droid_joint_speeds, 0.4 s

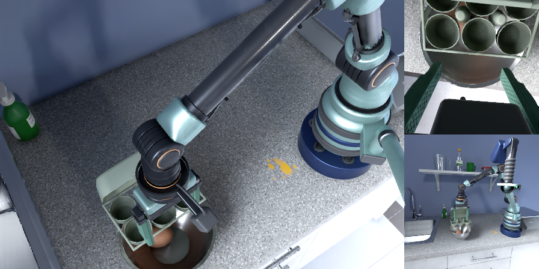R joints -47 23 97 60 87, 295 322 159, 0 0 -100, -64 -77 0, 76. Camera 188 562 786, 13 -55 -82, -98 -22 0

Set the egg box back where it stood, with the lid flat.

[0.23, 0.01, -0.01, 0.02, -0.24, 0.00]
